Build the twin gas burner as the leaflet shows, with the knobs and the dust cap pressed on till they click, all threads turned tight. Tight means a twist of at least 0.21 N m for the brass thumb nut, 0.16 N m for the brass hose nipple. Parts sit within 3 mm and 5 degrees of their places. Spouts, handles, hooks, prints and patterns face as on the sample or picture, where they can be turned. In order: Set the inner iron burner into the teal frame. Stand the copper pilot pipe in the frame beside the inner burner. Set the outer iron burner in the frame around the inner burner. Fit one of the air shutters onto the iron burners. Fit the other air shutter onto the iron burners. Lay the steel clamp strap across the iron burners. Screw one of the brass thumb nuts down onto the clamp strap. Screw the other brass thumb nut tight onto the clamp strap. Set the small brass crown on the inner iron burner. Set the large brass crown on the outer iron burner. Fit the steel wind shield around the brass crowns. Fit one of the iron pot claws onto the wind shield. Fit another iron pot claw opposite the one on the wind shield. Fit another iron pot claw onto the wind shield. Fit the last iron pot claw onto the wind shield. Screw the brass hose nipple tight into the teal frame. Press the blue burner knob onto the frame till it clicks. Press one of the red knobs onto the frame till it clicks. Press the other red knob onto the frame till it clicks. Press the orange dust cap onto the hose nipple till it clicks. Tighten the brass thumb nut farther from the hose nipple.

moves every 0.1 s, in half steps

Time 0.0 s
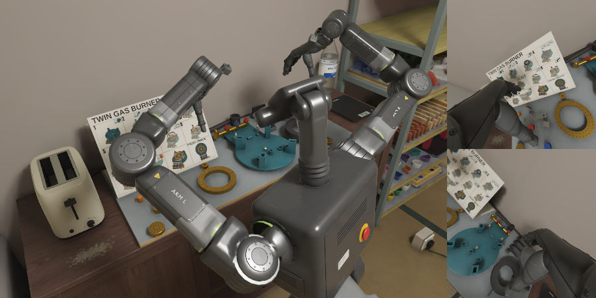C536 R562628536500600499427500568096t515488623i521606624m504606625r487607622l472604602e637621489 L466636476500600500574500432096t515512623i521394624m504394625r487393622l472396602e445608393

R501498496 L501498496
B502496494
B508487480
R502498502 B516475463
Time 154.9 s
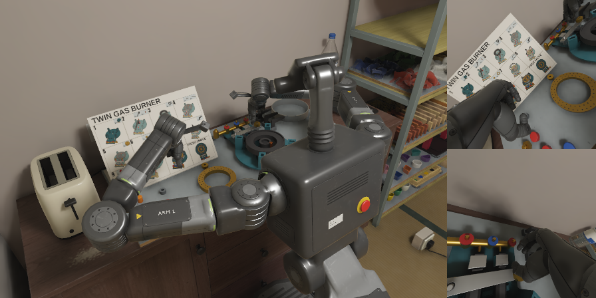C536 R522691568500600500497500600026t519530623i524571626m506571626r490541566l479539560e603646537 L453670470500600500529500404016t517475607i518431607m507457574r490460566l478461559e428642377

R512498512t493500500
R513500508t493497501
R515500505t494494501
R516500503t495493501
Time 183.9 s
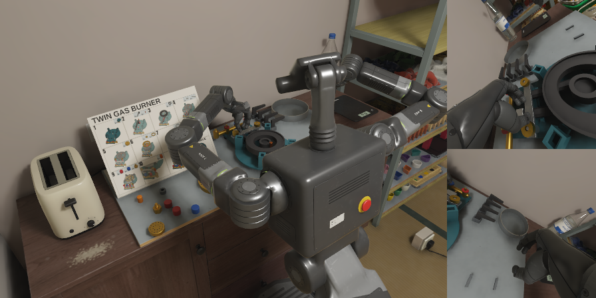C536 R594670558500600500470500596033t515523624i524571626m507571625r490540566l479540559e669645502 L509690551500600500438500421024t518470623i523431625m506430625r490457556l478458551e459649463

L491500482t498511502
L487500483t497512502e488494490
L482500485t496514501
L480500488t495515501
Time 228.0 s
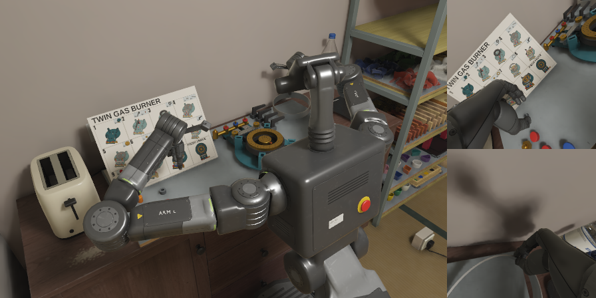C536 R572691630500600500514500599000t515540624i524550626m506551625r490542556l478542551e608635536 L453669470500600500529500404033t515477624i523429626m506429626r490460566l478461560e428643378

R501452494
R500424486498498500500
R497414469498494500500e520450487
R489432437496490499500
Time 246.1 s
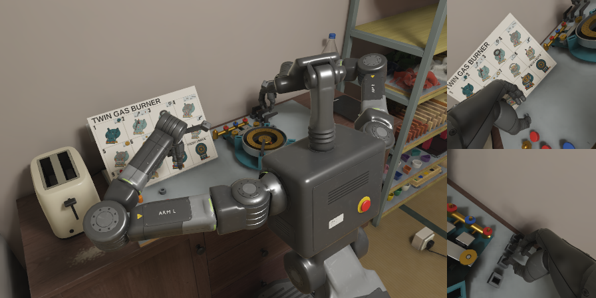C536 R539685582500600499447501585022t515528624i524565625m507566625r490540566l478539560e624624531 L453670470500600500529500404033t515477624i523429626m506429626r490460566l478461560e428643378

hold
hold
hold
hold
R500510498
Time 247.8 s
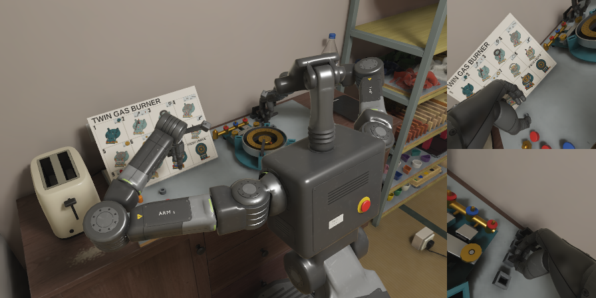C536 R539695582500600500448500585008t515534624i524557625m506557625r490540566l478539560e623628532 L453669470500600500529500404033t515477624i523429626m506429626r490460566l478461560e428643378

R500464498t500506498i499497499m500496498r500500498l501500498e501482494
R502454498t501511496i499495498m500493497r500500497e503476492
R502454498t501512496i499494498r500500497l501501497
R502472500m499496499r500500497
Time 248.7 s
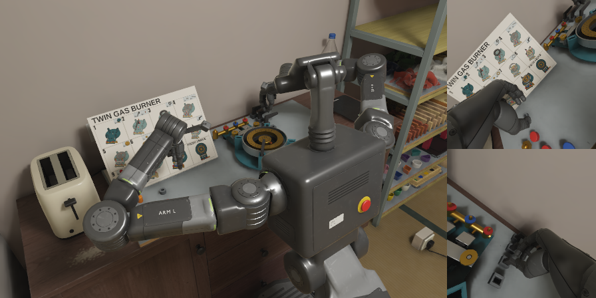C536 R539686582500600500447500585002t515538624i523556625m506555625r490540566l479539559e624624531 L453669470500600500529500404033t515477624i523429626m506429626r490460566l478461560e428643378

Rt500503500i500499500r500500499l500500499
Rt500501500i500501500m500501500r500500499l500500499
Rt500494500i500506500m500507500r501500500l501500500
Rt500489501i500510501m500511501r500500501
Rt500490501
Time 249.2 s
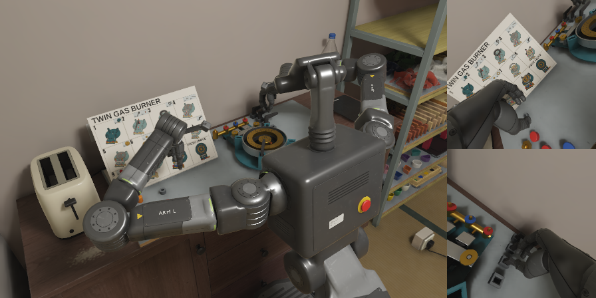C536 R539686582500600500447500585012t515534624i523561625m506561625r491540566l479539559e624624531 L453669470500600500529500404033t515477624i523429626m506429626r490460566l478461560e428643378

Rl500500501
hold
hold
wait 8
R500508498
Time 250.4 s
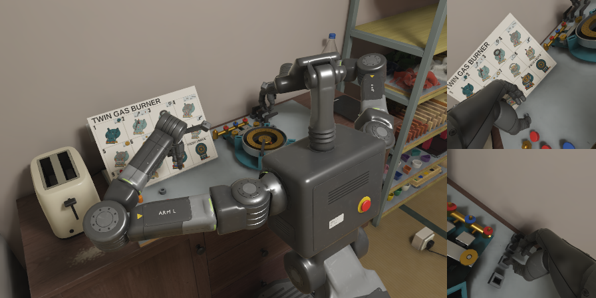C536 R539686582500600500447500585021t515528625i523565626m506565626r490540566l479539560e624624531 L453669470500600500529500404033t515477624i523429626m506429626r490460566l478461560e428643378

R501520496
R501530496500502502500
R502530498t500504500i500496500m500496500
R502528498t500506500i500494500m500494500
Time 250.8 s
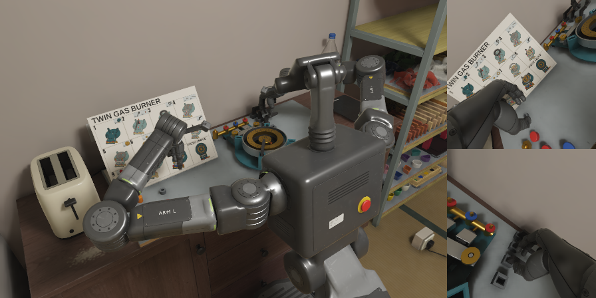C536 R539692582500600500448500586020t515529625i524564626m506564626r490540566l479539560e624626532 L453669470500600500529500404033t515477624i523429626m506429626r490460566l478461560e428643378

R502524498t500506500i500494500m500494500
R500512498t500505500i500494500m500494500
Rt500502499i500498499m500498499
R500498498t500506498i500496499m500496498r500500499l500500499
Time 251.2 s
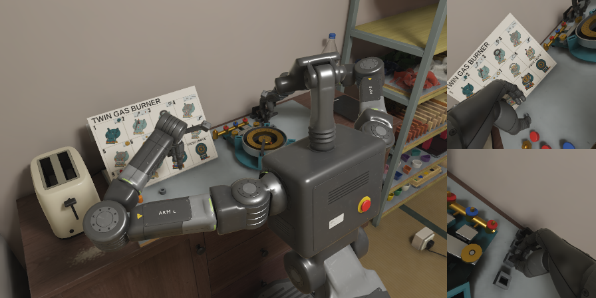C536 R539695582499600500448500586008t515535625i524558626m506558626r490540566l479539560e624628532 L453669470500600500529500404033t515477624i523429626m506429626r490460566l478461560e428643378

Rt501512496i499495498m500495497r500500497l500500497
Rt501514495i499493498m500493497l501500497
R502494498r500500497
R502480498t501513496m499493497r500500497l501501498
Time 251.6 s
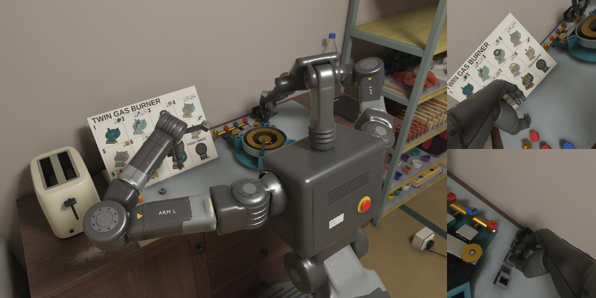C536 R539695581500600500448500586005t515537624i524557625m507557625r490540563l479539557e624628532 L453669470500600500529500404033t515477624i523429626m506429626r490460566l478461560e428643378

R500462498l501500498
R500452498r500500497l500500498e499478494
R502454498
R502470498r500501497l500500498
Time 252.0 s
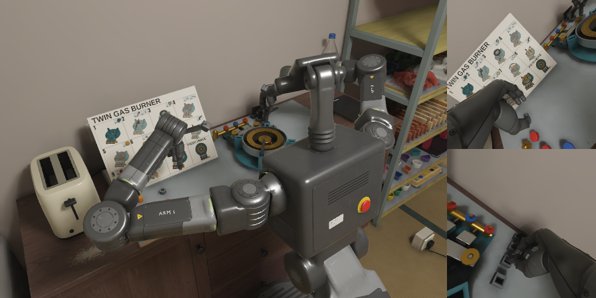C536 R539688581499600500448500586005t515537624i524557625m506557625r490540560l479540554e624625531 L453670470500600500529500404033t515477624i523429626m506429626r490460566l478461560e428643378

hold
Ri498493497r500501498l500501498
hold
hold
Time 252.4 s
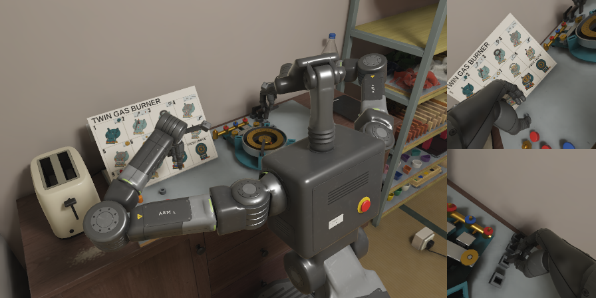C536 R539686581499600500448500586005t515536624i523557625m506557625r490541557l479540552e625624531 L453669470500600500529500404033t515477624i523429626m506429626r490460566l478461560e428643378

R500476498500502500500r499501499l500501499
R501454494500508500500
R498434486500528500500
R497434473498552498500r500501499e469450491
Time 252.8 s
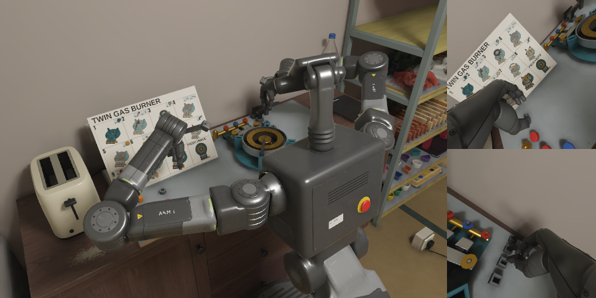C536 R539679580499600499456500590005t515536624i523557625m506557625r490542556l478541551e624621530 L453669470500600500529500404033t515477624i523429626m506429626r490460566l478461560e428643378

R496446467498568498500e451446491
R496466465498576498500e440454494
R496484465498578498500e434466497
R496490465498578498500e430470496
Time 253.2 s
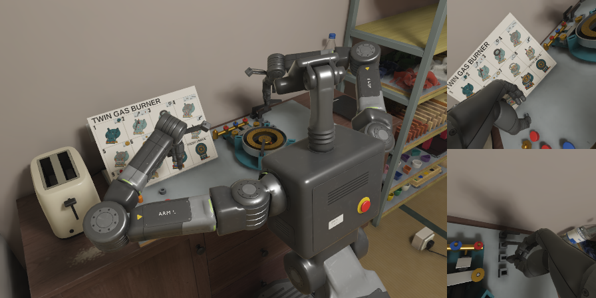C536 R538671574500600499505501600005t515536624i523557625m506557625r490543556l478541551e613612528 L453670470500600500529500404033t515477624i523429626m506429626r490460566l478461560e428643378

R498494465496578497500e426476495
R498496465496576497500e424484495
R496498463496578497500e426492495
R496498463497578495500e428500495
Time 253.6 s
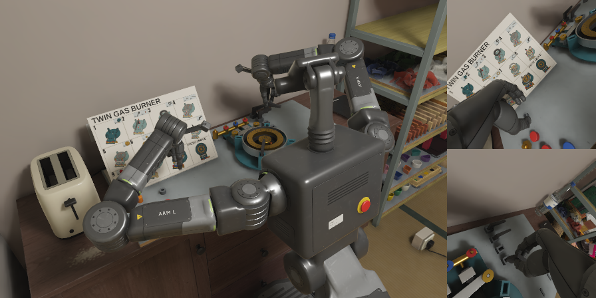C536 R537671566500600497557503582005t515536624i523557625m506557625r490543556l478541551e599608527 L453670470500600500529500404033t515477624i523429626m506429626r490460566l478461560e428643378

R498498465497578495500e432506496
R498498465497576495500e436508495
R498498465497576495500e442510494
R498498465499576496500e445502488
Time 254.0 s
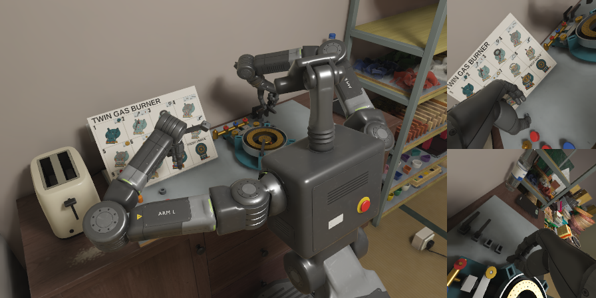C536 R536670559500600495592502540005t515536624i523557625m506557625r490543556l478541551e585609526 L453669470500600500529500404033t515477624i523429626m506429626r490460566l478461560e428643378

R498498465499576496500e455506490
R500500467499574496500e461506491
R501514474496558497500e472512497
R501522482498538498500
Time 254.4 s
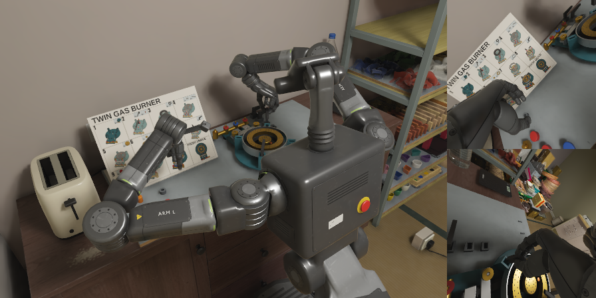C536 R535672552501600494600499491005t515536624i523557625m506557625r490543556l478541551e578610524 L453670470500600500529500404033t515477624i523429626m506429626r490460566l478461560e428643378

R502520490498520498500
hold
hold
hold
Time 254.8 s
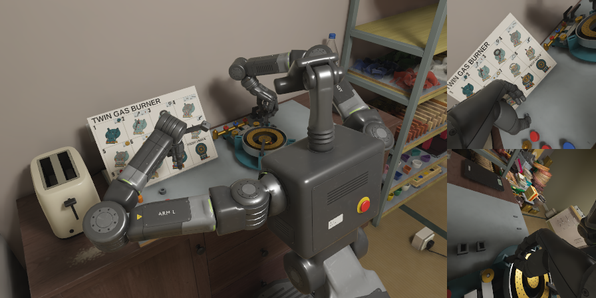C536 R535674551501600493598497482005t515536624i523557625m506557625r490543556l478541551e577612525 L453669470500600500529500404033t515477624i523429626m506429626r490460566l478461560e428643378

R506508501500500502500
R506518503
R506526501
R504526501
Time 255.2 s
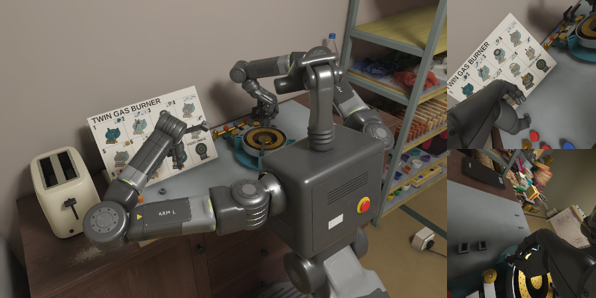C536 R535679552501600493598498482005t515536624i523557625m506557625r490543556l478541551e577613526 L453670470500600500529500404033t515477624i523429626m506429626r490460566l478461560e428643378

R502526498
R502522498
R502512498
hold
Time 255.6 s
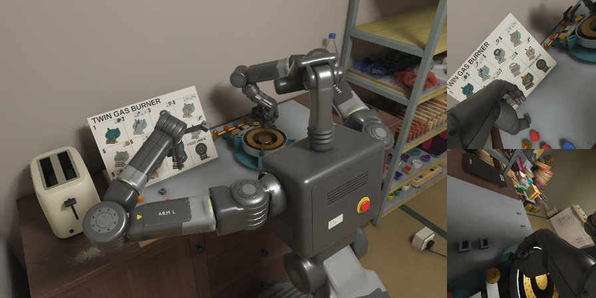C536 R535683552501600493598498481005t515536624i523557625m506557625r490543556l478541551e577616527 L453669470500600500529500404033t515477624i523429626m506429626r490460566l478461560e428643378

hold
R502500500500502500500t501510497i499495499m500495498
Rt500503499i500498499m500498499
R502498498500502500500t500499500i500501500m500501500
R502496498t500499500m500501500
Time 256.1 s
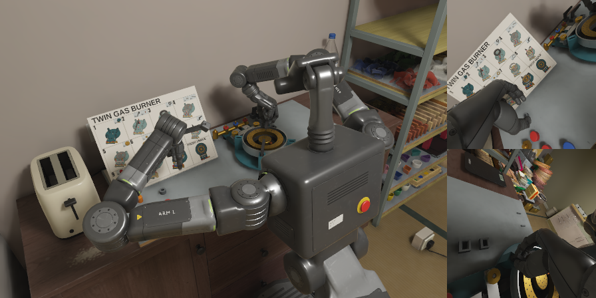C536 R535683552501600493598498480007t515535624i524558625m506558625r490543556l478541551e577616527 L453669470500600500529500404033t515477624i523429626m506429626r490460566l478461560e428643378

R504486499t500498500i500502500m500502500
R504472501t500498500i500502500m500502500
R502464498500498502500t500496500i500504500m500505500r500499501l500499501
R502466498i500504500r500497503l501498503
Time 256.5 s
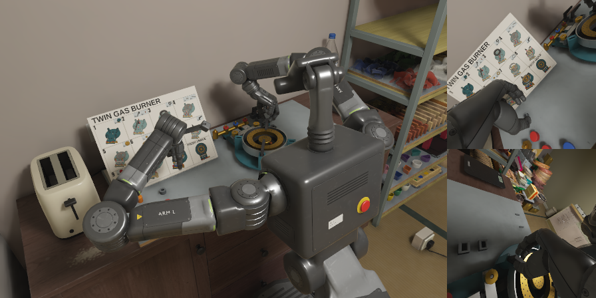C536 R535678552500600493598498481013t515533624i523560625m506561625r490542556l478541551e577614526 L453670470500600500529500404033t515477624i523429626m506429626r490460566l478461560e428643378

R504478499r500498506l501498505
hold
R502498500t500499500i500501500r500500503
Rr500500502l500500502
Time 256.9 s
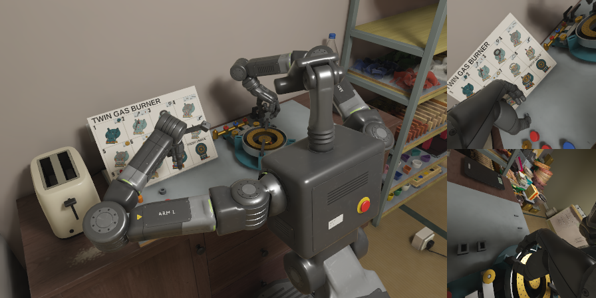C536 R535676552500600493598499481018t515530624i523563625m506564625r490540562l479539556e578613526 L453670470500600500529500404033t515477624i523429626m506429626r490460566l478461560e428643378

Rr500500502
R502488500502496500500t500498500i500502500m500502500r500500502l500500502
R501470506502488500500r500500502e492478486
R499466520502470498500m500501500r500500502l501500502e485476483
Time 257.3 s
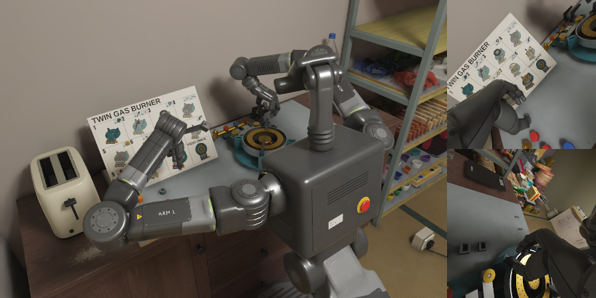C536 R535674552500600493599499485021t515529624i523565625m506565625r490540564l478539558e577611525 L453669470500600500529500404033t515477624i523429626m506429626r490460566l478461560e428643378

R495478540504446499500e486480485
R493496552505430497500
R492502557505424497500
R490508555503422494500
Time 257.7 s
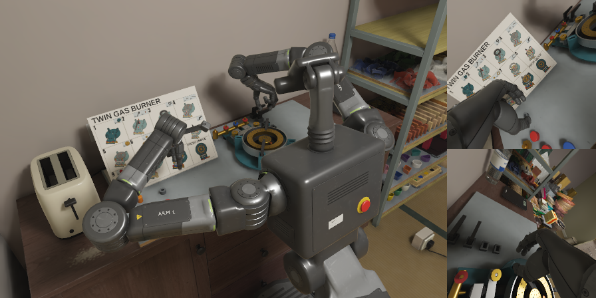C536 R533671562505600497596497528022t515528624i523566625m506565625r490540566l479539560e576609523 L453670470500600500529500404033t515477624i523429626m506429626r490460566l478461560e428643378

R490508555503422494500
R490510555503424494500
R492510556501424494500
R492510556499422494500e546522524
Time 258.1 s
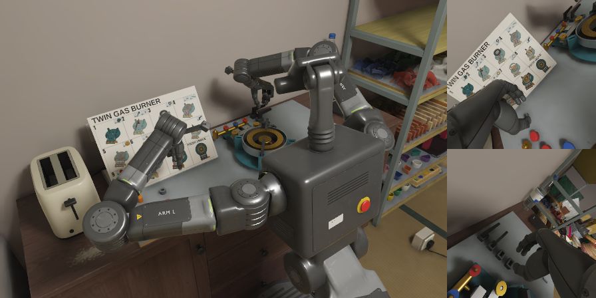C536 R531674574510599501567492574022t515528624i523566625m506565625r490540566l479539560e581609525 L453670470500600500529500404033t515477624i523429626m506429626r490460566l478461560e428643378

R490510555499422494500e552532529
R492510556499424492500e549526523
R490508555499424492500e542516515
R491510553498424489500e538516513
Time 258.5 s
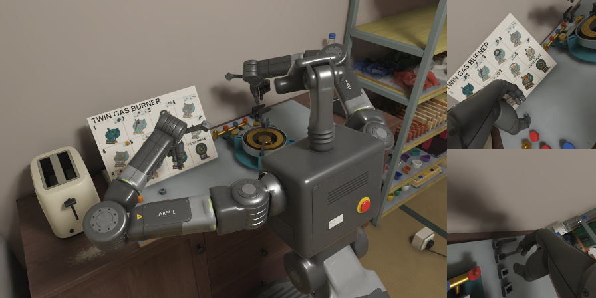C536 R529676585515599506518491598022t515528624i523566625m506565625r490540566l479539560e590613529 L453669470500600500529500404033t515477624i523429626m506429626r490460566l478461560e428643378

R490508555496424489500
R492514557494424489500
R492518557492424488500
R494528548494438489500
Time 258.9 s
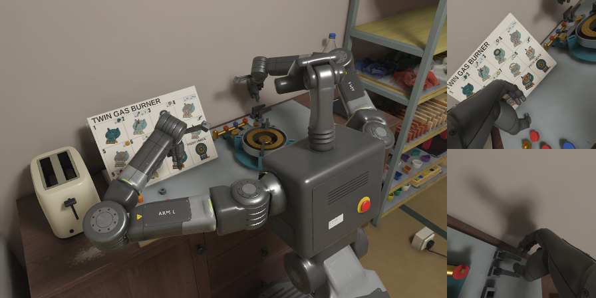C536 R527679597519598511464497593022t515528624i523566625m506565625r490540566l479539560e596620532 L453670470500600500529500404033t515477624i523429626m506429626r490460566l478461560e428643378

R497538530497460493500
R498534514498480498500e499520504
R501516504
R502502500502498502500
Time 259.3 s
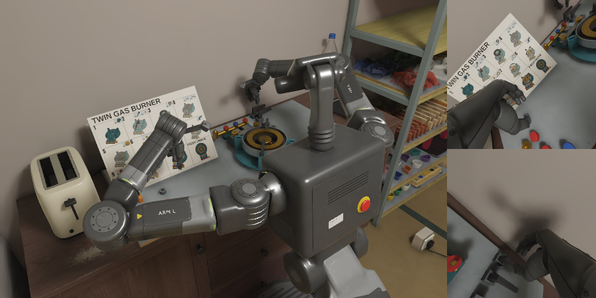C536 R526685602521597513447500585022t515528624i523566625m506565625r490540566l479539560e596624534 L453669470500600500529500404033t515477624i523429626m506429626r490460566l478461560e428643378

R502498498
R502498498
R502500498
R502510498
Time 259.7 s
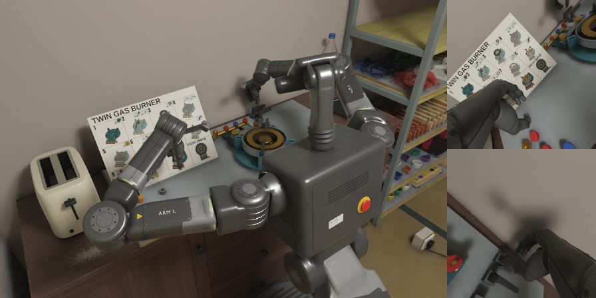C536 R526685601520597513447499585022t515528624i523566625m506565625r490540566l479539560e596624534 L453669470500600500529500404033t515477624i523429626m506429626r490460566l478461560e428643378

R502524500
R502532500
R502534498t500503500i500498500m500497500
R502532498t500505500i500495500m500495500
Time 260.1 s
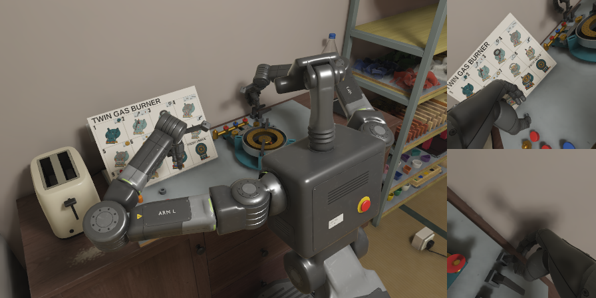C536 R526691602520597513447499585021t515529624i523565625m506565625r490540566l479539560e596627535 L453670470500600500529500404033t515477624i523429626m506429626r490460566l478461560e428643378

R502526498m500495500
R502514498t500504500i500495500m500494500
Rt500504500i500495500m500495500
Rt500504500i500495500
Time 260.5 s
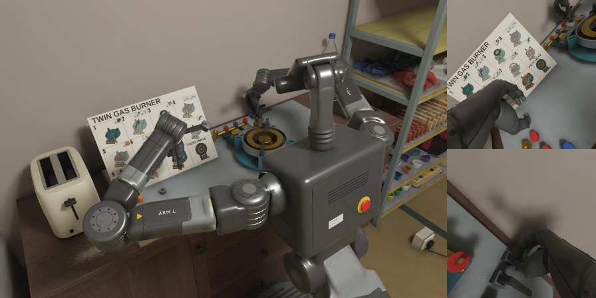C536 R526695601520597513447499585009t515534624i524559625m506558626r490540566l479539560e596629535 L453669470500600500529500404033t515477624i523429626m506429626r490460566l478461560e428643378

Rt500501500i500499500m500498499
Rt501506498i499498499m500496498r500500499l500500499
R502496500t501512496i499496498m499494497r500500497l500500497
R502480500t501513495i499495498m499494497l501500497
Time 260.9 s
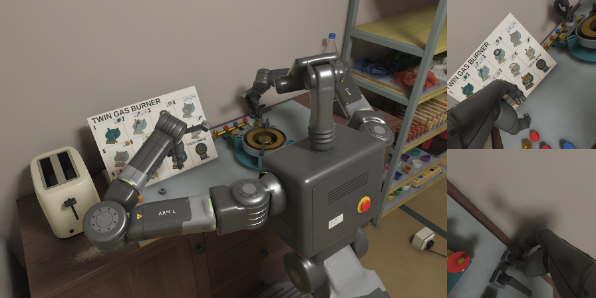C536 R526695602520597513447499585006t515536624i523557625m506557625r490540564l479539558e596629535 L453669470500600500529500404033t515477624i523429626m506429626r490460566l478461560e428643378

R502462498t501513496i499493498m499492497r500500497
R502452498r500500497l501501497
R502456498e492478497
R502470498r500500497l500500498e492482497
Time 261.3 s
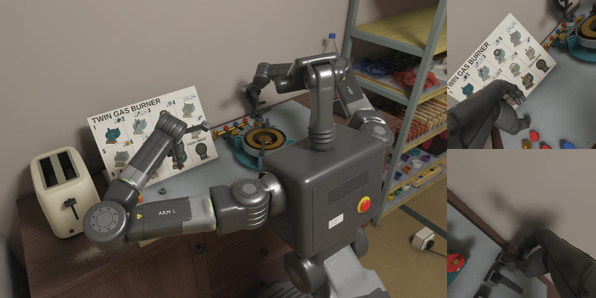C536 R526688602520597513447499585005t515536624i523557625m506556626r490540561l479540555e597626534 L453669470500600500529500404033t515477624i523429626m506429626r490460566l478461560e428643378

R500486498r500501497l500500498e496496499
Re498504502
hold
Rr500501498l500501498
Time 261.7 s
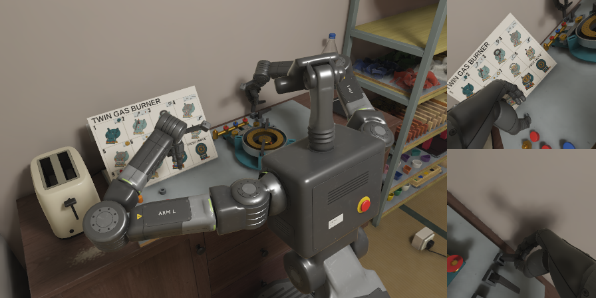C536 R526686602520597513447499585005t515536624i523556625m506556626r490541558l479540552e596625534 L453669470500600500529500404033t515477624i523429626m506429626r490460566l478461560e428643378

hold
R502492498
R503476496498500500500t500514495r499501499l500501499
R508456491498494500500
R521440471495474503500
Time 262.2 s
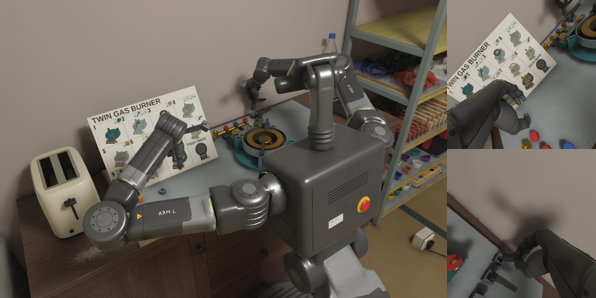C536 R526682601520597513446500584005t515536624i523556625m506556626r490542556l478542551e598623534 L453670470500600500529500404033t515477624i523429626m506429626r490460566l478461560e428643378

R537436450489452504500
R548452433487436506500e608496488
R554474426488426508500
R554486424488424508500
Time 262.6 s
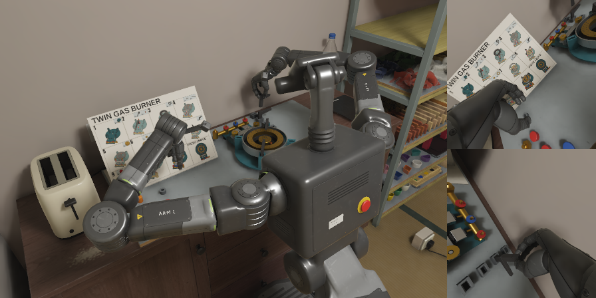C536 R535673589511599512417503555005t515536624i523556625m506556626r490542556l478542551e618623532 L453669470500600500529500404033t515477624i523429626m506429626r490460566l478461560e428643378

R552488422490424508500
R547488419492424509500
R545490417494422509500e562532484
R541490416496422510500
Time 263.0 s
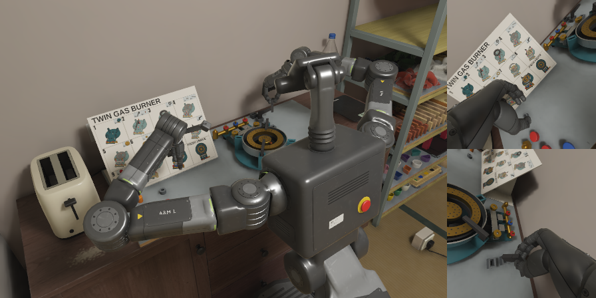C536 R544671573499599510400499505005t515536624i523556625m506556626r490542556l478542551e634631529 L453669470500600500529500404033t515477624i523429626m506429626r490460566l478461560e428643378

R538490413498422510500
R532490408502422511500
R526490407504424511500
R523490405506424511500e516508493
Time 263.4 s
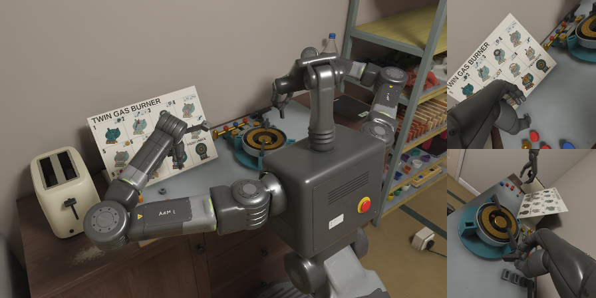C536 R550669555487599508413492452005t515536624i523556625m506556626r490542556l478542551e641636527 L453669470500600500529500404033t515477624i523429626m506429626r490460566l478461560e428643378

R519490402506424511500
R516490397510424512500
R516494399512426512500
R515502401514426511500
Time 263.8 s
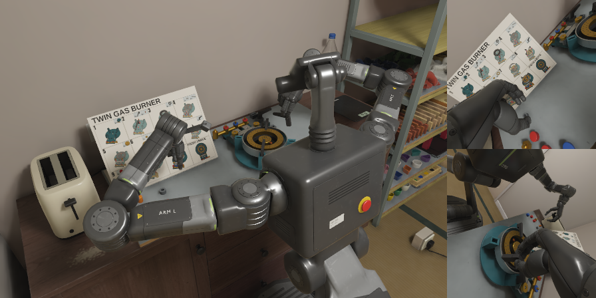C536 R554668535474596506449492414005t515536624i523556625m506556626r490542556l478542551e644637525 L453669470500600500529500404033t515477624i523429626m506429626r490460566l478461560e428643378

R514514407514432511500e504502499
R509530437511454508500
R506538468506478503500
R502526488500492500500
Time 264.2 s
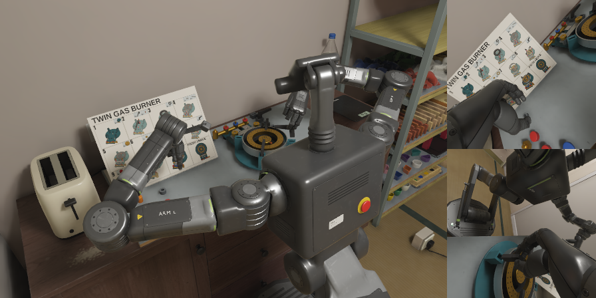C536 R555673522467594504481498402005t515536624i523556625m506556626r490542556l478542551e644639525 L453669470500600500529500404033t515477624i523429626m506429626r490460566l478461560e428643378

R501510496
R500500498
hold
Rt499513495m500493496r500501500
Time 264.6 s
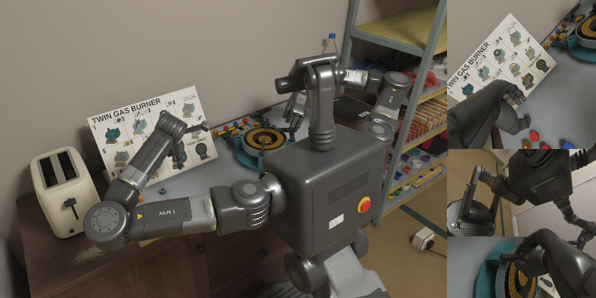C536 R555675522468595503482497402005t515536624i523556625m506556626r490542556l478542551e644639525 L453669470500600500529500404033t515477624i523429626m506429626r490460566l478461560e428643378

hold
hold
hold
hold
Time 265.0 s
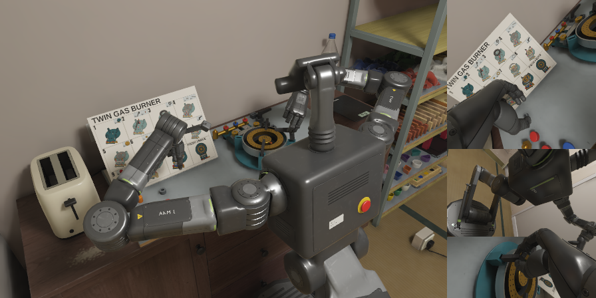C536 R555675522468595503482497402005t514536624i523556625m506556625r490543556l478542551e644639525 L453669470500600500529500404033t515477624i523429626m506429626r490460566l478461560e428643378

R501506496502504502500
R503518494503508505500
R505524495503506505500
R503524496
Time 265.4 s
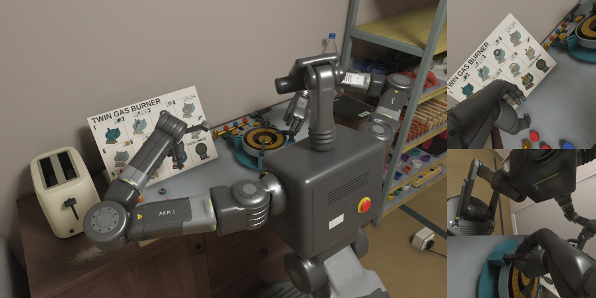C536 R555678521465594505479498402005t514536624i523556625m506556625r490543556l478542551e647641524 L453669470500600500529500404033t515477624i523429626m506429626r490460566l478461560e428643378

R500526498
R500524500
R500514500
R500506500
